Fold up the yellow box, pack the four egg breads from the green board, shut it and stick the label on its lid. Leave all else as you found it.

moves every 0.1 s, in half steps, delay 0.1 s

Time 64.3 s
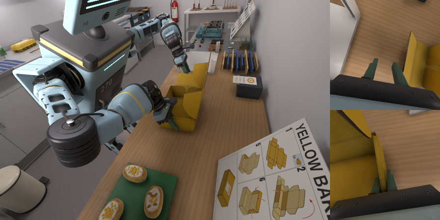C542 R506631366551585486472502404011e445569305 L528621465539591489473500404040e494562547

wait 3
R504520494490504493500
R507508495487506495495
R506498493485508496500
R506492493482510495500
R504492494
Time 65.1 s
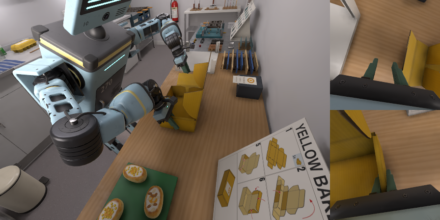C542 R506630366551585484470499404009e446569306 L528621464539591489473500404040e494562547

R502498495
hold
hold
R504512494
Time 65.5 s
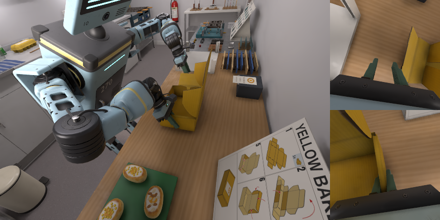C542 R506629366552583480468497405009e447568307 L528621465539591489473500404040e494562547

R501520493
R501526493e515506513
R501526493487504501508e518502516
R501530493
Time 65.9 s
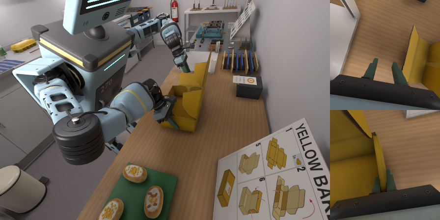C542 R506630366552584482469498405009e447569306 L528621464539591489473500404040e494562547

R501534493
hold
hold
hold
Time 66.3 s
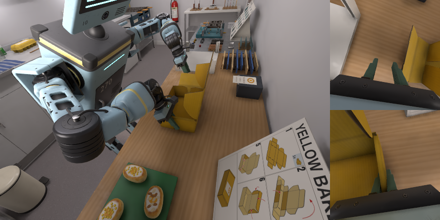C542 R506631366550585481469497405010e447568307 L528621465539591489473500404040e494562546

hold
hold
hold
L501460493500500500494
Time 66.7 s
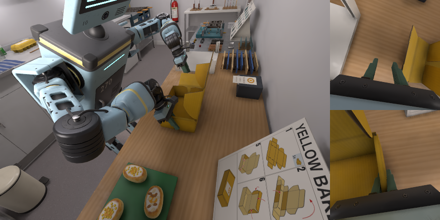C542 R506631366550585481469497405011e447568307 L528621465539591489473500404040e494562546

L499422483499500498500
L495424454491508495494
L492450423483514490494
L491482406485512485500
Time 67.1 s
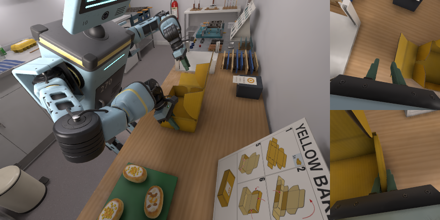C542 R506631366550585481469497405011e447568307 L527609460541590485471498404033e495558545

L490506402491508484500e552486425
L490526402495502485500e558490404
L493540405497498484500e557498392
L500552415499496483500e551516388
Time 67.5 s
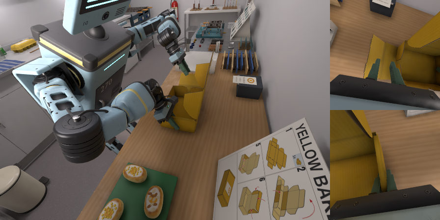C542 R506631366550585481469497405011e447568307 L525608439550583476464494407028e506555529

Re515514513 L512560427501494482497e540530397
L526574449501494487500e527542427
L533584470502496490494e517550453
L524554485
